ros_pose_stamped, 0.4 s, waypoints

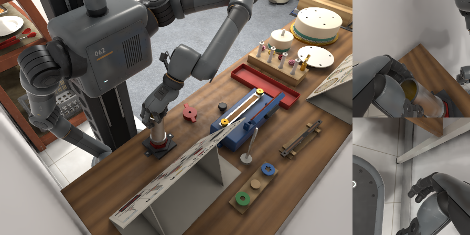R 95 -216 371, -47 5 -88, 69 -61 -40, 66, tips 16 5 124, 27 88 125, 6 88 125, -13 40 67. L 319 -28 964, -4 0 -100, 3 100 0, 40, tips 16 -18 124, 26 -75 125, 6 -73 125, -13 -42 57. Base. Camera 764 -356 1621, -47 44 -77, 70 71 -2
right_pose: {position: {x: 0.0954, y: -0.2162, z: 0.3709}, orientation: {x: -0.873, y: -0.424, z: 0.205, w: 0.127}}
right_gripper: {position: 0.0665}
right_thumb: {thumb_x: 0.0163, thumb_y: 0.0052, thumb_z: 0.1235}
right_index: {index_x: 0.0273, index_y: 0.0880, index_z: 0.1246}
right_middle: {middle_x: 0.0056, middle_y: 0.0883, middle_z: 0.1246}
right_ring: {ring_x: -0.0131, ring_y: 0.0404, ring_z: 0.0665}
left_pose: {position: {x: 0.3186, y: -0.0282, z: 0.9641}, orientation: {x: -0.013, y: -1.000, z: 0.001, w: 0.021}}
left_gripper: {position: 0.0401}
left_thumb: {thumb_x: 0.0162, thumb_y: -0.0176, thumb_z: 0.1235}
left_index: {index_x: 0.0261, index_y: -0.0748, index_z: 0.1249}
left_middle: {middle_x: 0.0056, middle_y: -0.0734, middle_z: 0.1245}
left_ring: {ring_x: -0.0135, ring_y: -0.0422, ring_z: 0.0571}
base: {forward: 0.0000, left: 0.0000, turn_left: 0.000}

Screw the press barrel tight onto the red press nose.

right_pose: {position: {x: 0.0952, y: -0.2162, z: 0.3711}, orientation: {x: -0.873, y: -0.424, z: 0.205, w: 0.127}}
right_gripper: {position: 0.0666}
right_thumb: {thumb_x: 0.0163, thumb_y: 0.0053, thumb_z: 0.1235}
right_index: {index_x: 0.0278, index_y: 0.0881, index_z: 0.1246}
right_middle: {middle_x: 0.0056, middle_y: 0.0884, middle_z: 0.1246}
right_ring: {ring_x: -0.0132, ring_y: 0.0404, ring_z: 0.0666}
left_pose: {position: {x: 0.3184, y: -0.0284, z: 0.9623}, orientation: {x: -0.065, y: -0.998, z: 0.001, w: 0.021}}
left_gripper: {position: 0.0255}
left_thumb: {thumb_x: 0.0212, thumb_y: -0.0505, thumb_z: 0.1135}
left_index: {index_x: 0.0251, index_y: -0.0573, index_z: 0.1212}
left_middle: {middle_x: 0.0056, middle_y: -0.0580, middle_z: 0.1195}
left_ring: {ring_x: -0.0135, ring_y: -0.0432, ring_z: 0.0561}
